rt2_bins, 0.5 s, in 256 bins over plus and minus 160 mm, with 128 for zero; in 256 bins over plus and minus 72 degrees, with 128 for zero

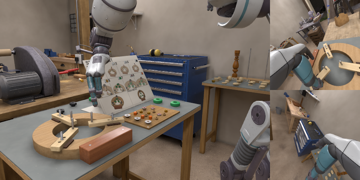R 599 53 573, 0 0 -100, 100 0 0, 119, tips 21 -14 152, 30 130 154, 6 130 155. L -97 770 148, -2 -4 -100, 100 0 -2, 61, tips 22 -2 153, 21 -113 154, 8 -54 93. Base. Camera -887 663 373, 97 -5 -24, -5 -100 0

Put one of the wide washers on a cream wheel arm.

0 128 128 128 128 128 128 0 128 128 128 128 128 128 128 128 128 153 111 133 128 128 100 185 130 115 114 130 142 114 128 128 128 128 128 128
